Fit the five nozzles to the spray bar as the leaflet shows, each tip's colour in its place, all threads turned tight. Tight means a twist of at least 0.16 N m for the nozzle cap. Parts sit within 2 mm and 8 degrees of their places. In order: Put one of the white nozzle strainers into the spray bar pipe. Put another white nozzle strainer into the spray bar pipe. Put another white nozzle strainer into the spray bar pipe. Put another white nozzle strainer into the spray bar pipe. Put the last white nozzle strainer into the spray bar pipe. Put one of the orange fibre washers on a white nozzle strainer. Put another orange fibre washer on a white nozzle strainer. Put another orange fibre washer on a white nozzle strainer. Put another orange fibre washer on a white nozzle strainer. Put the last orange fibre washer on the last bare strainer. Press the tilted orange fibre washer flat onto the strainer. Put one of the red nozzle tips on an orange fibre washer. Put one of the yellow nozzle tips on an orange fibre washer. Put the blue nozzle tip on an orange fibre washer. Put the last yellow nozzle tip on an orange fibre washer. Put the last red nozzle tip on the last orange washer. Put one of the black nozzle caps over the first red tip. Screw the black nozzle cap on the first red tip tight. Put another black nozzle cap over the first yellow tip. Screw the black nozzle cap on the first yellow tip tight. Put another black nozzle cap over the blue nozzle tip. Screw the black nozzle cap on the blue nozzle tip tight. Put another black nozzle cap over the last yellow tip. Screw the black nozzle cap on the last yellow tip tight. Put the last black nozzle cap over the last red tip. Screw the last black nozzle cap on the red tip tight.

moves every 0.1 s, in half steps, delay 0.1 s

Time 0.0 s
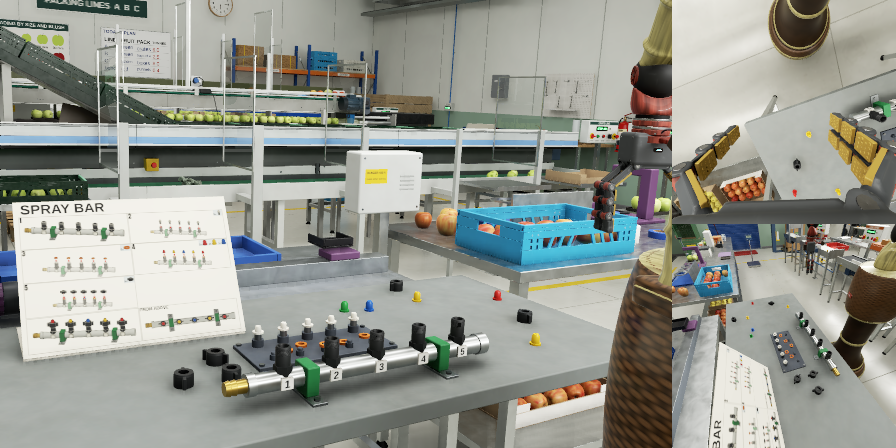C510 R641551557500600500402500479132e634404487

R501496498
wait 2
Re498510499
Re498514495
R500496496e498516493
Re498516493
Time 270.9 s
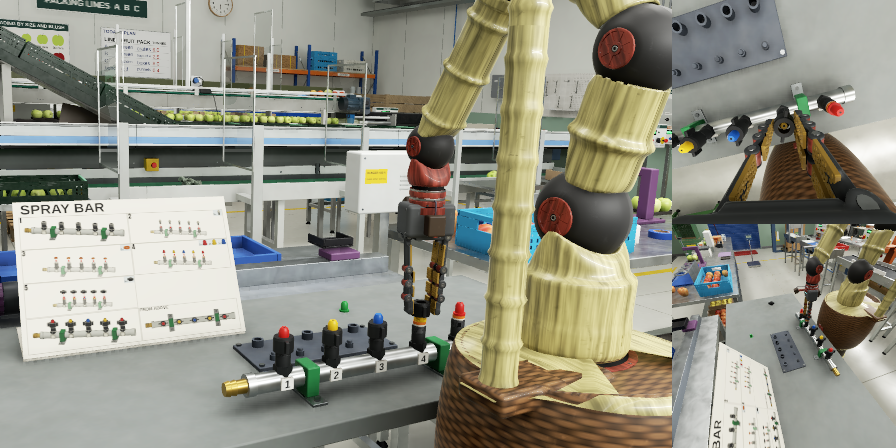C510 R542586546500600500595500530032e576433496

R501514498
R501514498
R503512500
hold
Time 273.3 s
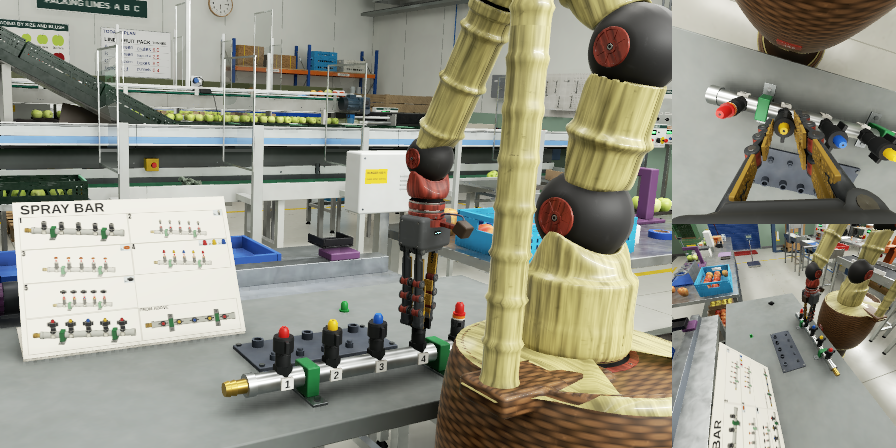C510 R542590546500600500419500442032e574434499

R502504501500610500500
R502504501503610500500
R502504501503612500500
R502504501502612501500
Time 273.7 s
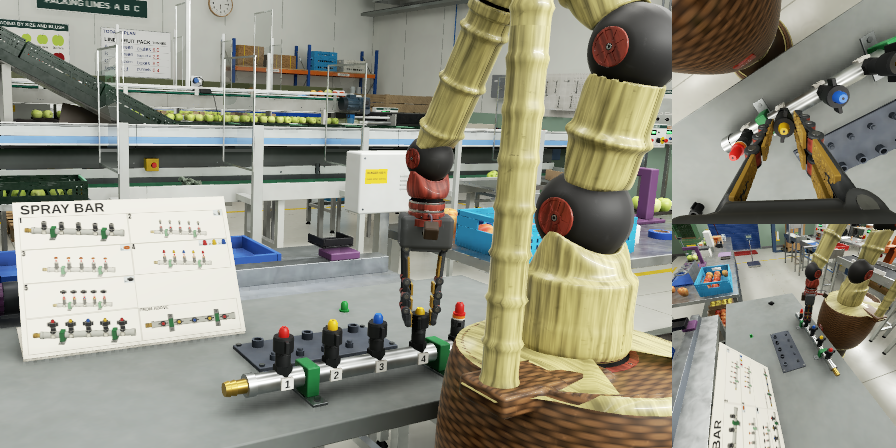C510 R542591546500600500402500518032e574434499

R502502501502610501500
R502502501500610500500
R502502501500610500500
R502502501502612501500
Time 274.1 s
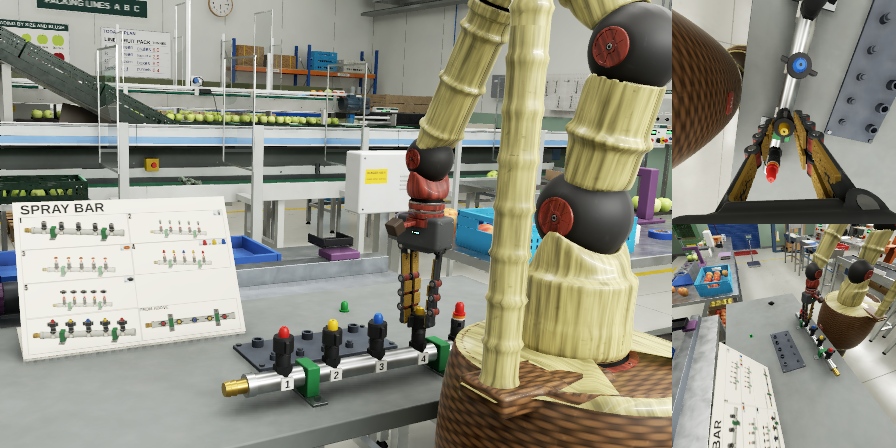C510 R542591545500600499445501583032e574434499

R502502501502612501500
R502502501500610500500
R502502501500610500500
R502502501501606498500
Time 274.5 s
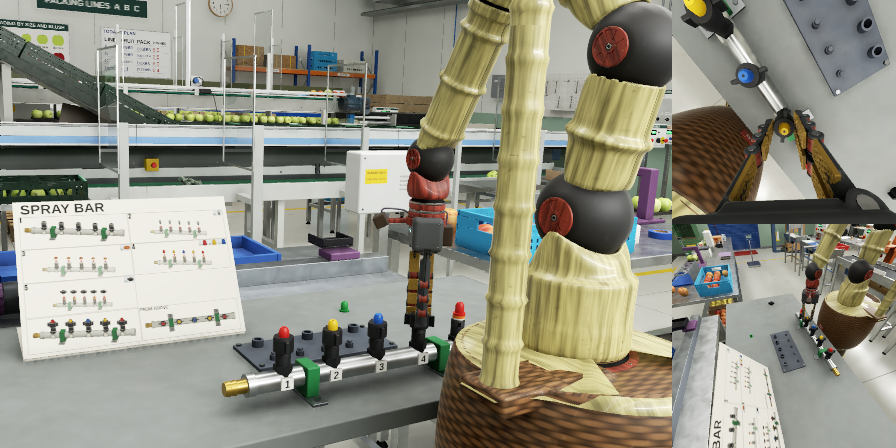C510 R542591545500600499522501598032e574434500

R502502501501582498500
R503502500500552500531
R503502500502526501500
hold
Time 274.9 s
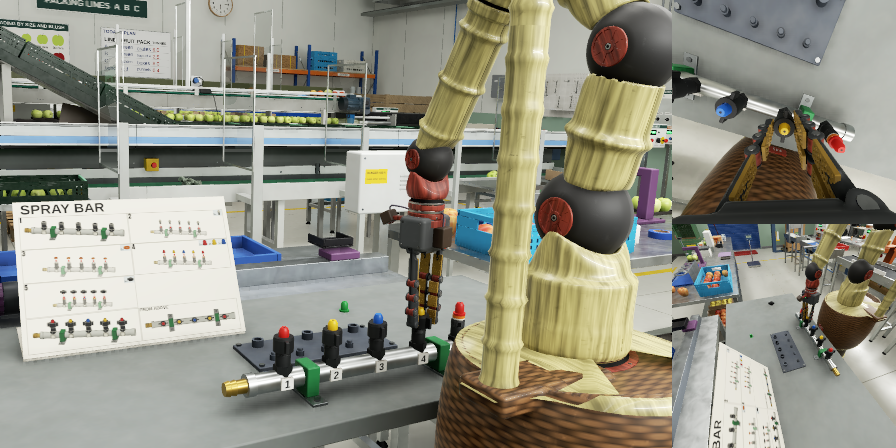C510 R542591545500600499567500574032e574434499

hold
hold
hold
hold
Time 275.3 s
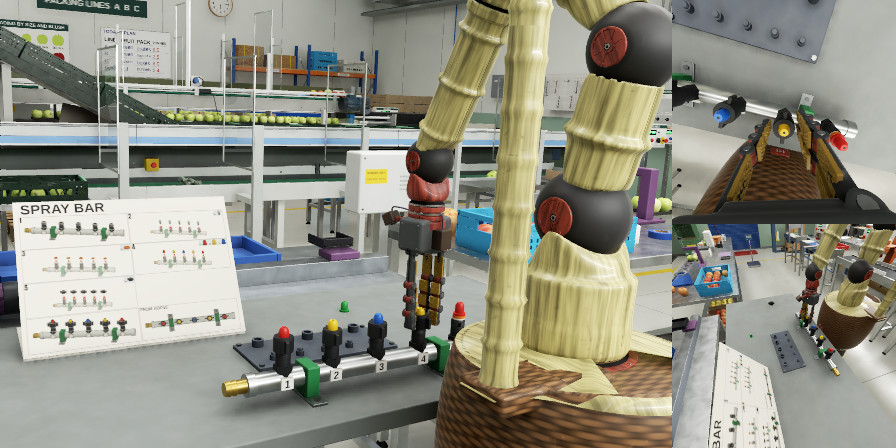C510 R542591546500600500568500573050e574434500

hold
R503498500500492500500
R502498501500454500500
R501498498500414500500
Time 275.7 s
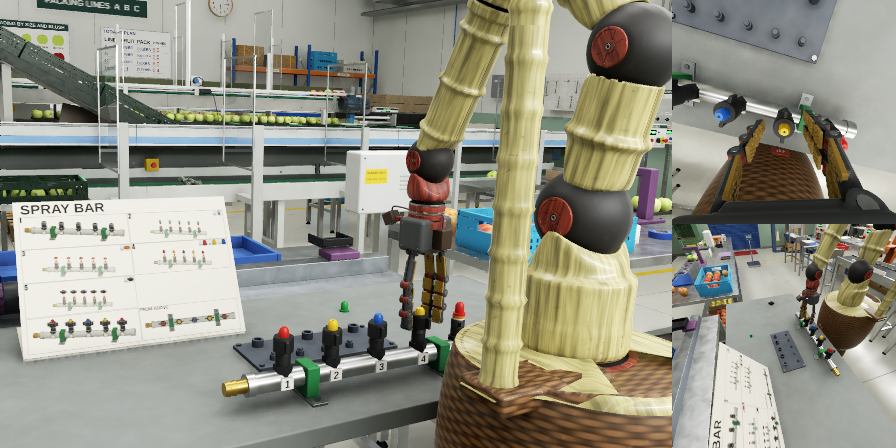C510 R542591546500600500564500577063e574434500

R501496498500392500500
R504496498500388500500
R503498500500386500500
R503498500500386500500
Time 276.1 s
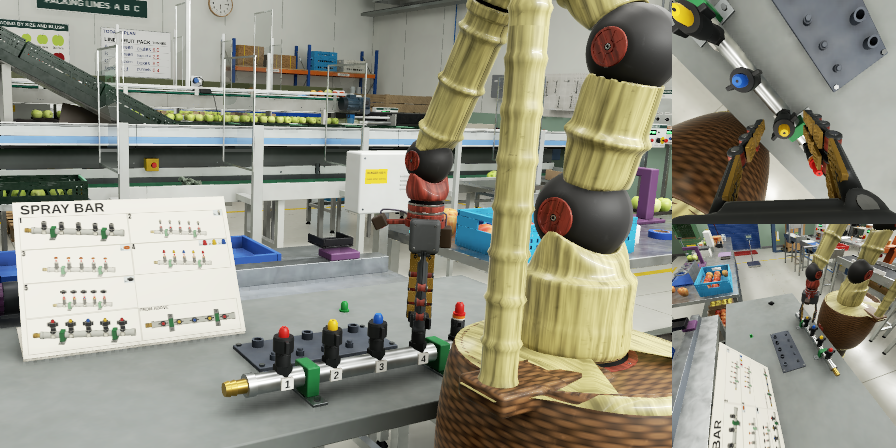C510 R542591546500600500491500600063e574434500

R503498500500388500500
R504498501500388500500
R506498499498388499500
R503496500498388499500
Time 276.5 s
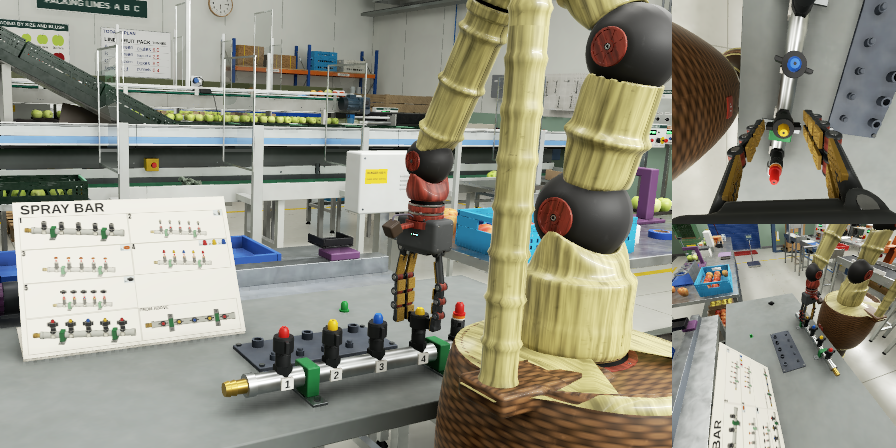C510 R542591546500600500420500560063e573434500

R503496500499388502500
R503498500499388502500
R503498500500388500500
R503498500500386500500
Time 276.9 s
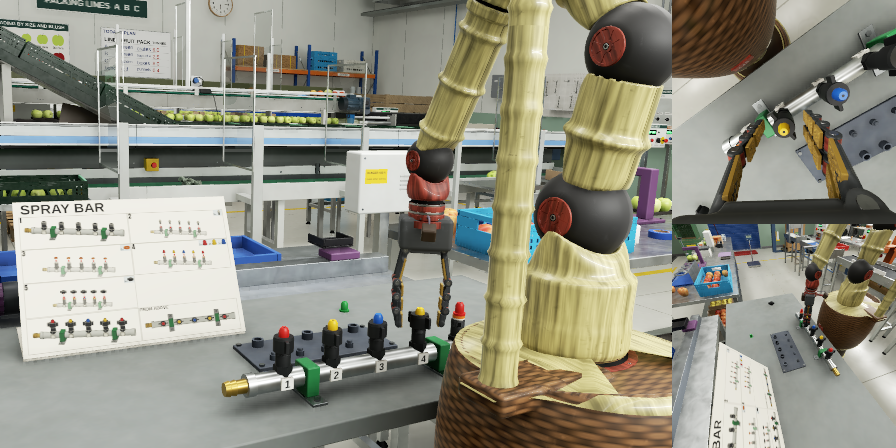C510 R542591546500600500402500482063e573434500

R503498500500386500500
R503498500500388500500
R503498500500388500500
R503496500500388500500
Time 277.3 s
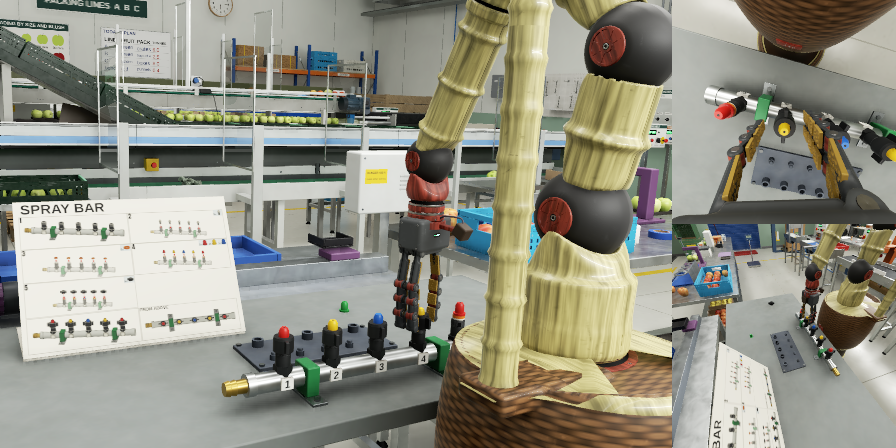C510 R542591546500600500448500415063e573434500

R501496498500388500500
R501498498500388500500
R501498498500386500500
R503498500499386502500
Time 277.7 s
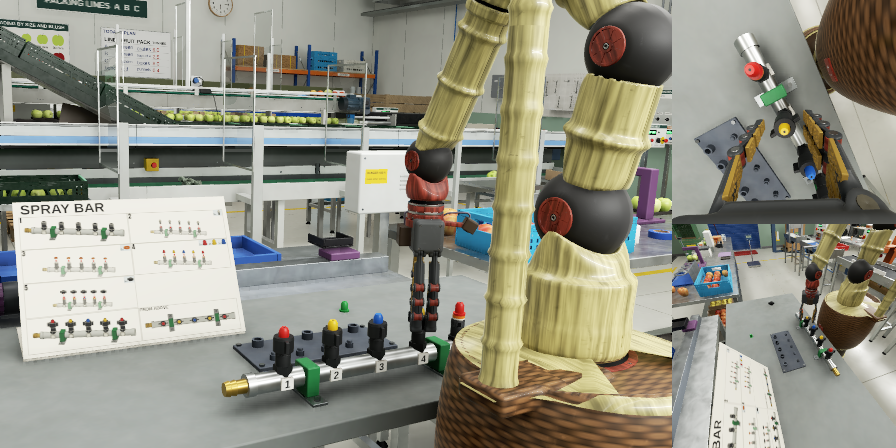C510 R542591546501600500528500404063e573434500

R503498500499388502500
R503498500500388500500
R501496498502388501500
R501496498500388500460
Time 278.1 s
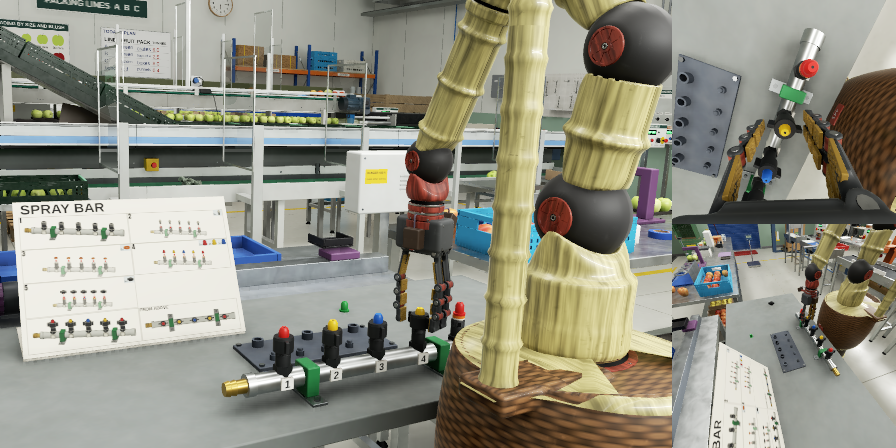C510 R542591546500600500590500456063e573434500

R504496498500388500460
R503498500500394500460
R503498500500434500500
R501498498500476500460
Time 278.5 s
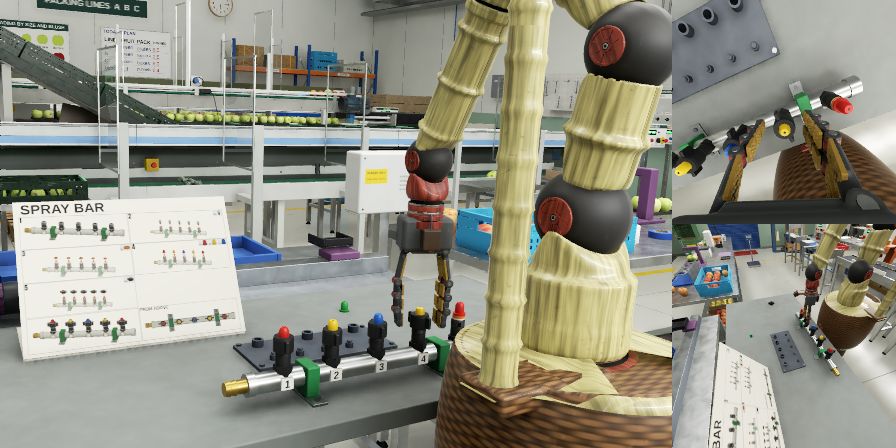C510 R542591546500600500595500532056e573434500

R501496498499496502460
R504496498499500502460
R503498500500502500465
hold
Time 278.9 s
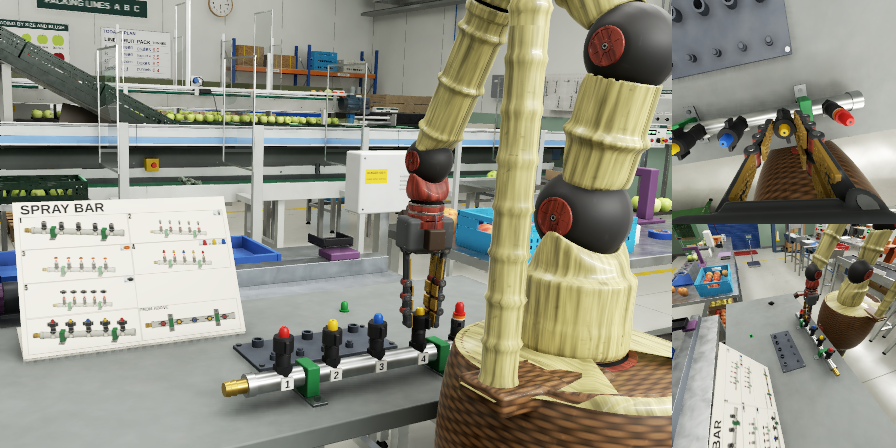C510 R542591546500600500593500536032e573434500

hold
R501498498502546501500
R503498500502590501500
R502498501500610500500
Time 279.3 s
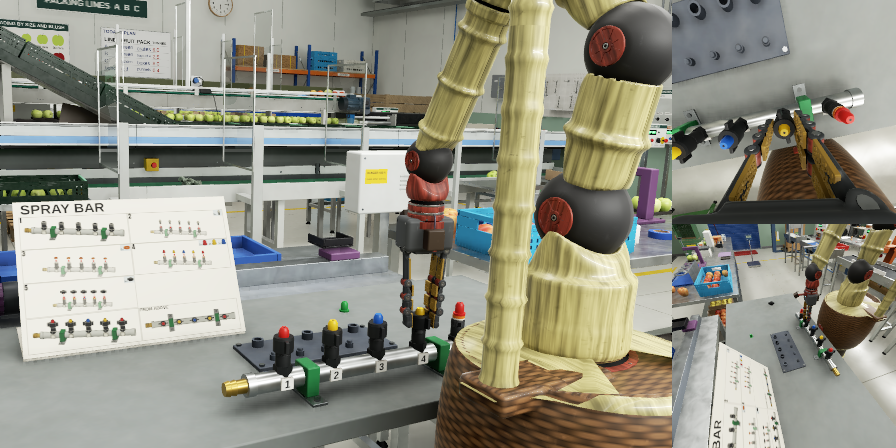C510 R542591546500600500599500515032e573434500

R500498500500612500500
R500498500500612500500
R500498500500610500500
R502498501502610501500
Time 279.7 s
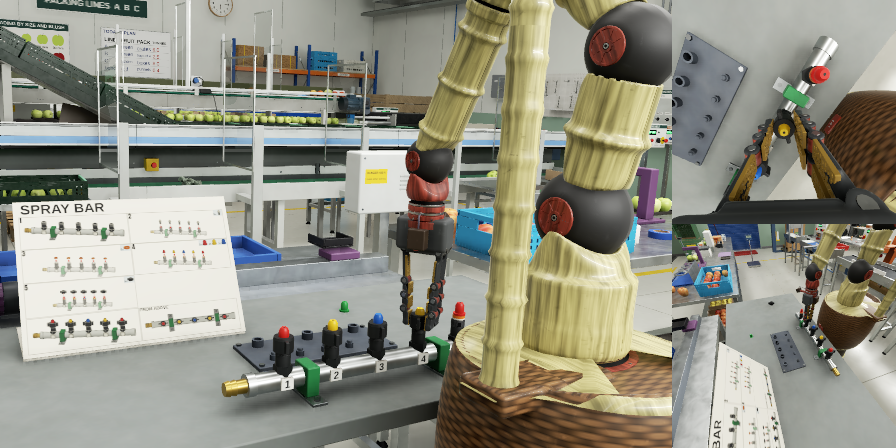C510 R542591546500600500578500438032e573434500

R502498501502610501500
R500498503500612500500
R500498503500612500500
R500498503502610501500
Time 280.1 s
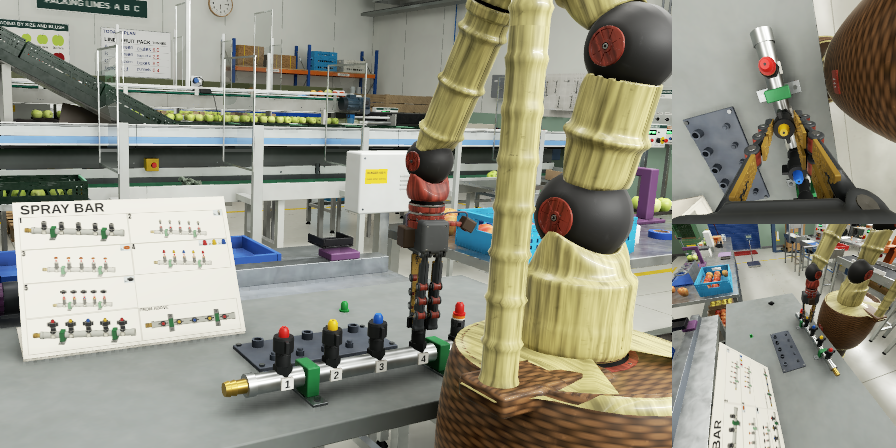C510 R542592546501600499509499400032e573434501

R500498503502610501500
R500498503502612501500
R500498503502612501500
R503498503503610500500
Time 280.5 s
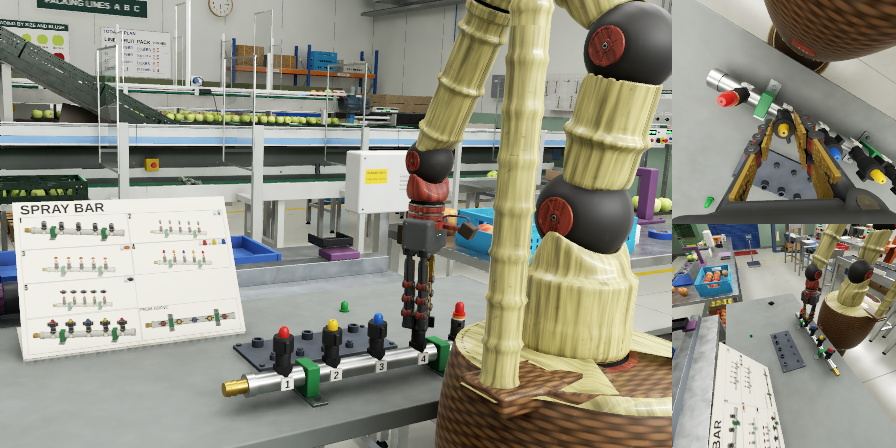C510 R542592545500600499434500425032e573434501

R503498503503610500500
R503498503501612498500
R503498503500612500500
R503498503503610500500
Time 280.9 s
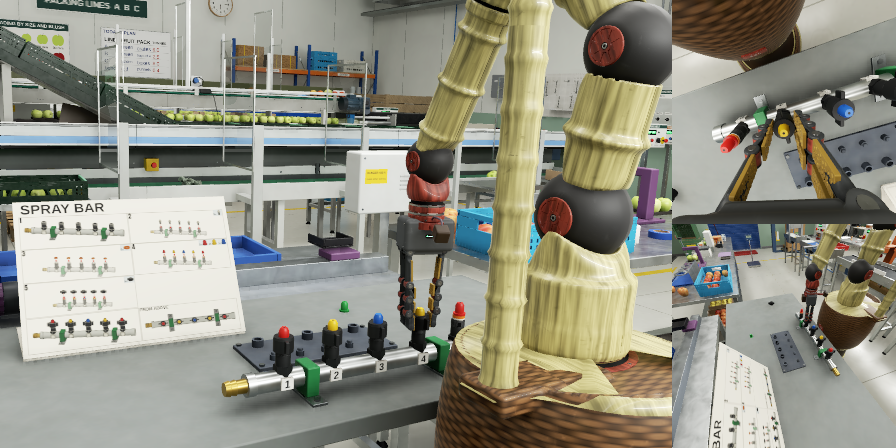C510 R542592545500600499400500497032e573434501

R503498503503610500500
R503498503501612498500
R503498503500612500500
R504498501502610501500
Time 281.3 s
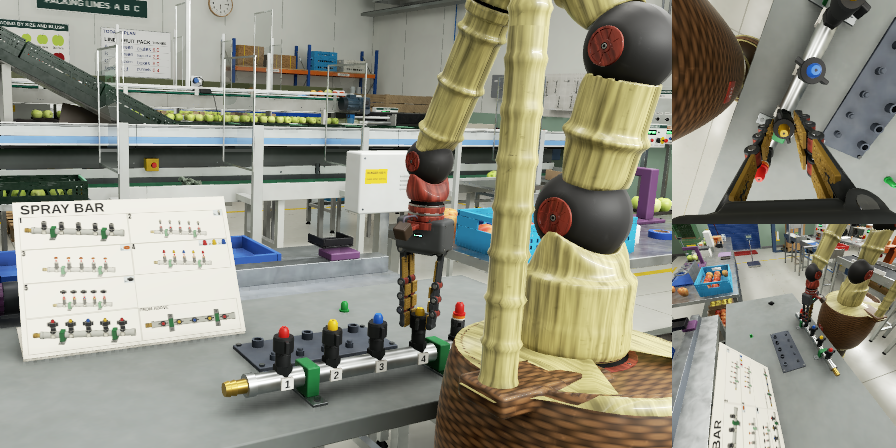C510 R542592545500600499429501570032e573434501

R504498501501610498500
R503498500501610498500
R503498500501612498500
R503498500500612500500
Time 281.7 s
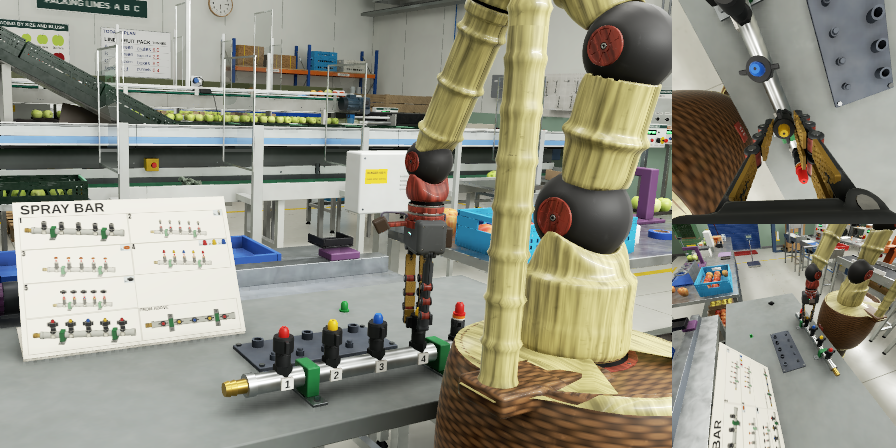C510 R542592546500600500502500600032e573434501

R503498500502606501500
R503498500501580498500
R503498500501550498531
R503498500500524500500
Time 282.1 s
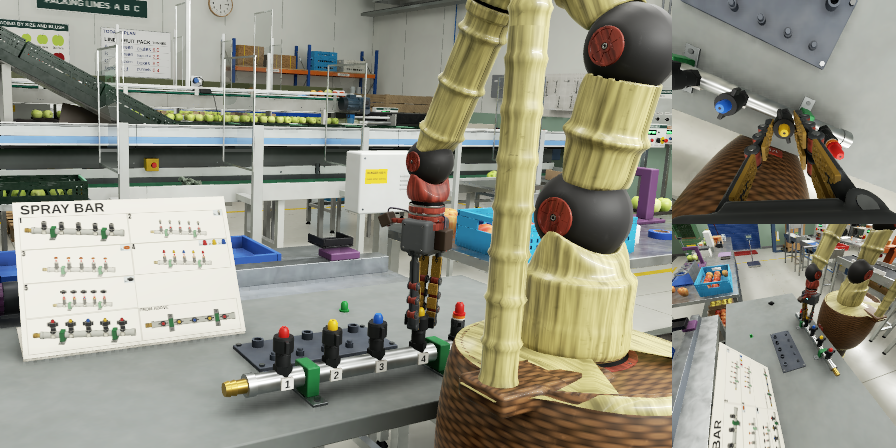C510 R542592546500600500564500577032e573434501

hold
hold
hold
hold
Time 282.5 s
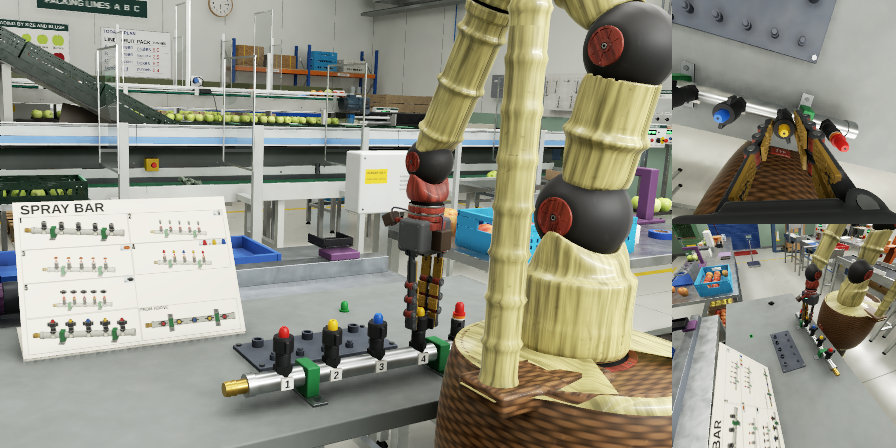C510 R542592546500600500569500573039e573434501

hold
hold
hold
hold
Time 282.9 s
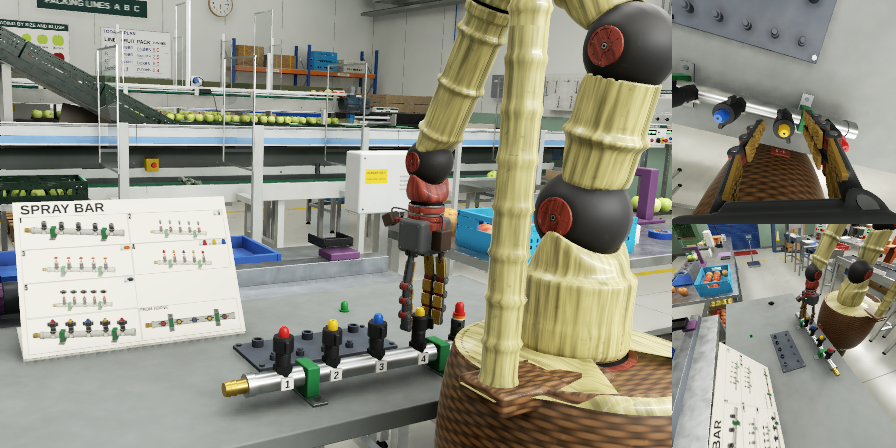C510 R542592546500600500569500573063e573434501

R503496500500494500500
R503496500500456500500
R503498500500414500500
R501498498500394500500
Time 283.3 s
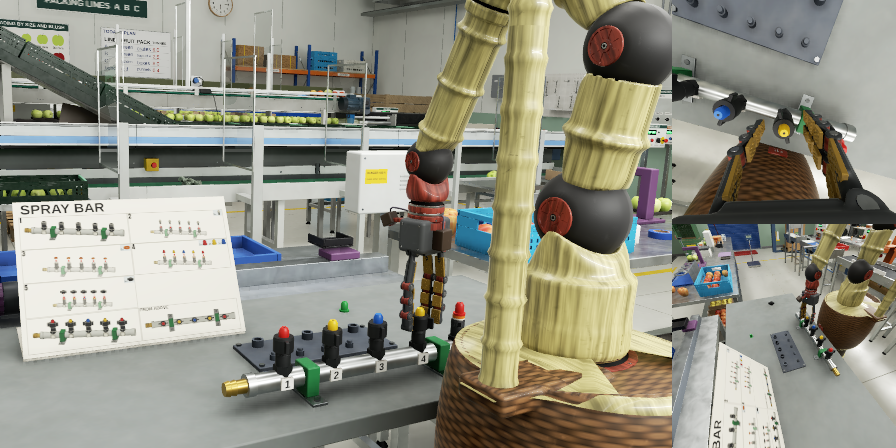C510 R542592546500600500551500586063e573434501

R503498497500392500500
R504496498500390500500
R504496501499390502500
R504498501499390502500
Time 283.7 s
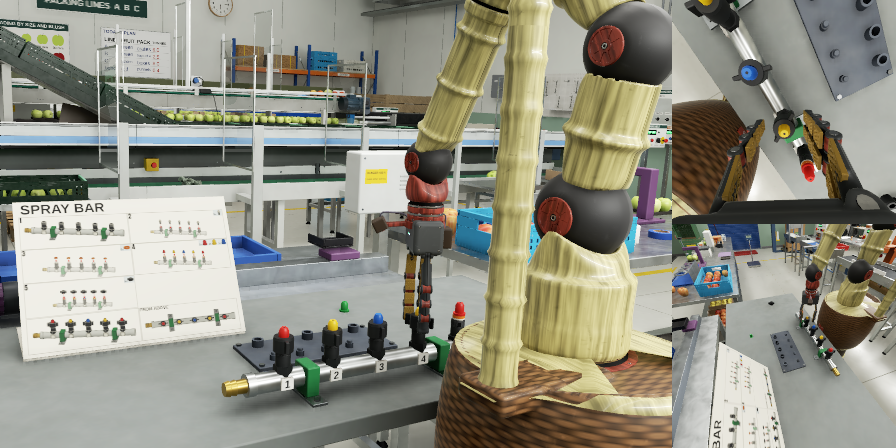C510 R542592546501600500473500596063e573434501

R503498500500390500500
R503498500500390500500
R503496500500392500500
R503496500500392500500
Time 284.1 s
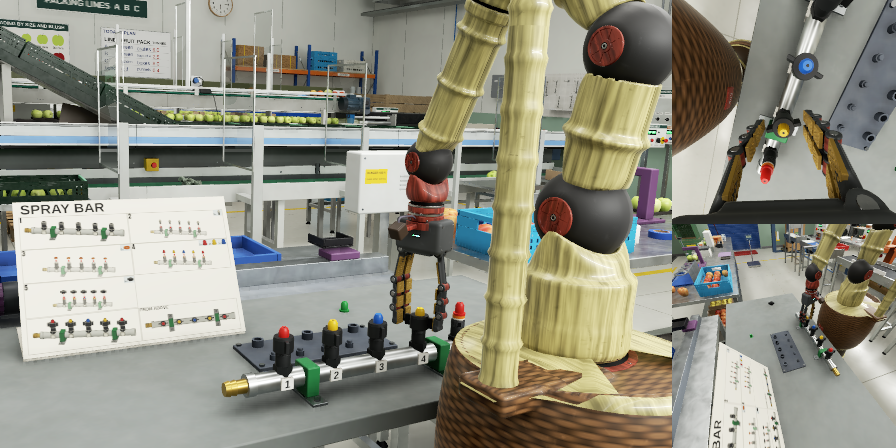C510 R542592546500600500412500547063e573434501

R503498500500390500500
R503498500499390502500
R503498500499390502500
R503496500500390500500
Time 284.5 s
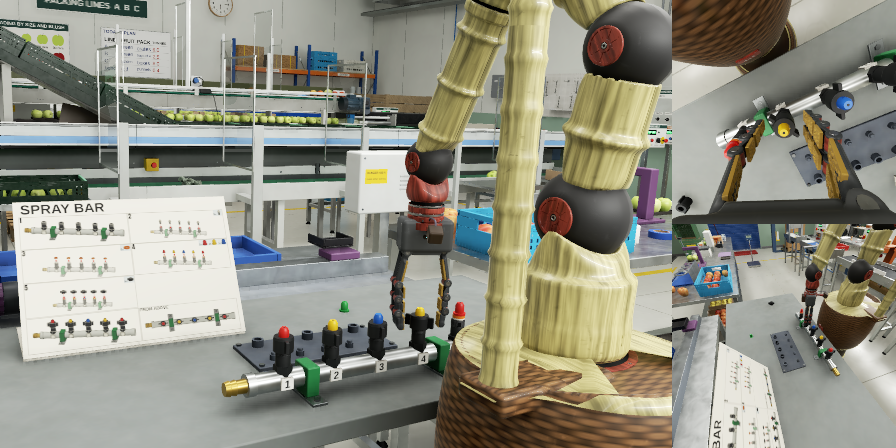C510 R542592546500600500405500469063e573434501

R503496500500390500460
R503498500500392500460
R502498501500398500460
R503498500500436500500
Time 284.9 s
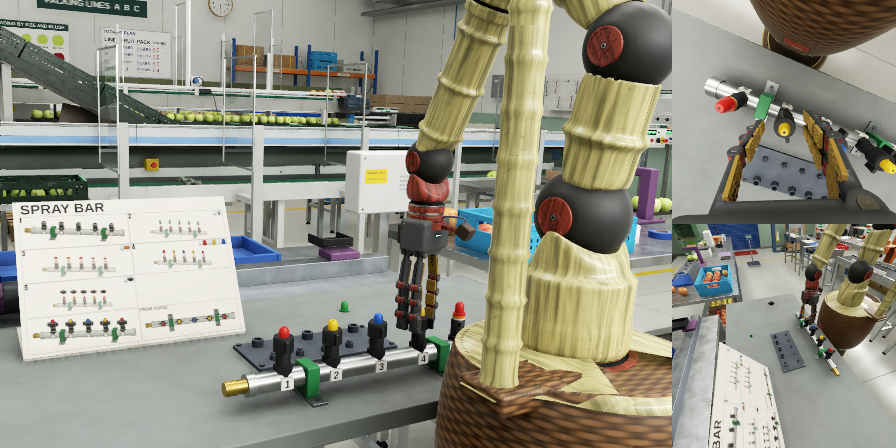C510 R542592546500600500457500410061e573434501

R503496500500476500460
R503496500502496501460
R501496498502500501460
R503498500500502500465
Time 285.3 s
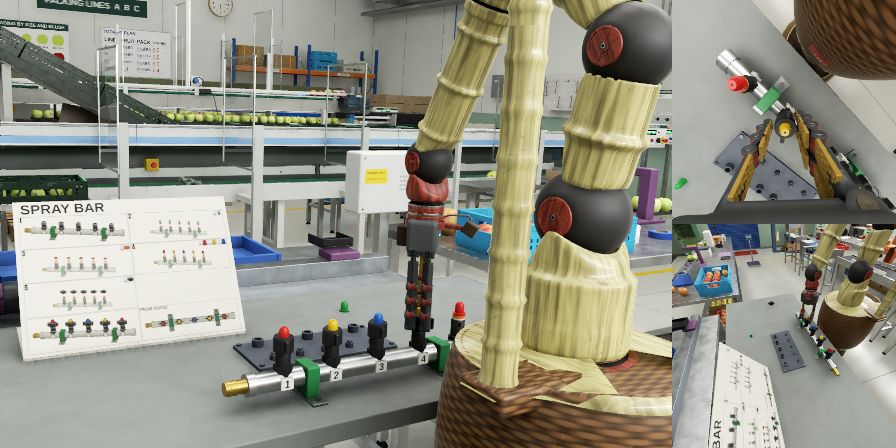C510 R542592546500600500476500403033e573434501

hold
hold
hold
R503498503502544501500
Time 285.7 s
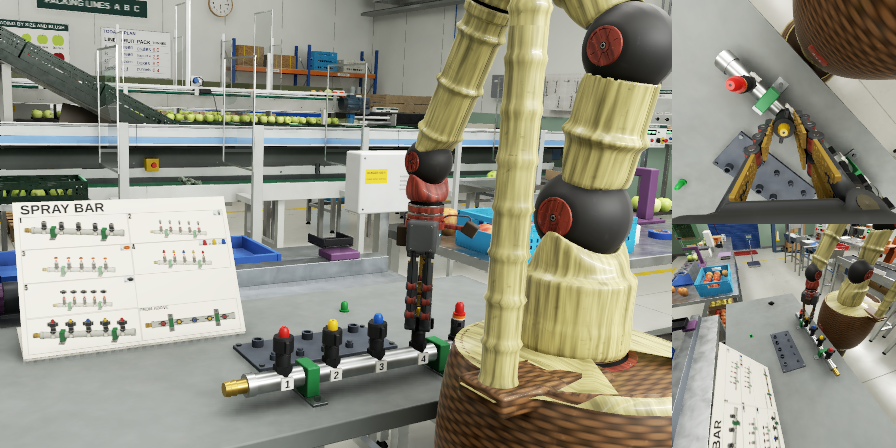C510 R542592546500600500475500403032e573434501

R504498501502586501500
R504498501500604500500
R504498501500608500500
R504498501501608498500
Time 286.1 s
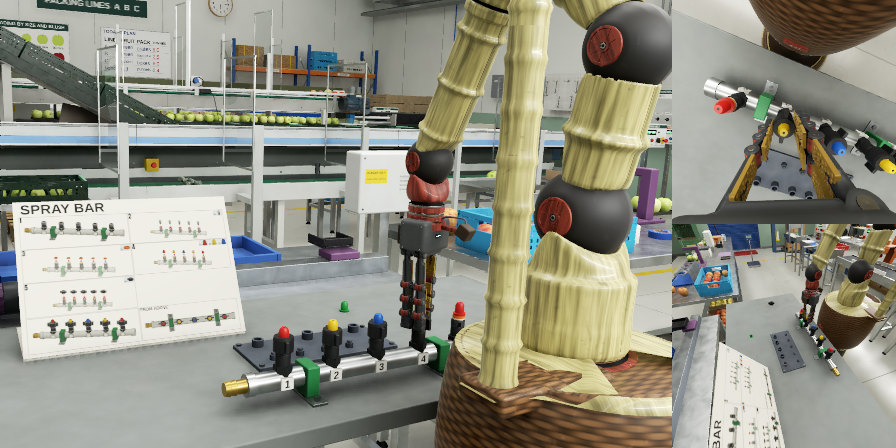C510 R542592546500600499426500433032e573434501

R504498501503608500500
R504498501502608501500
R506498499500608500500
R506498499501608498500
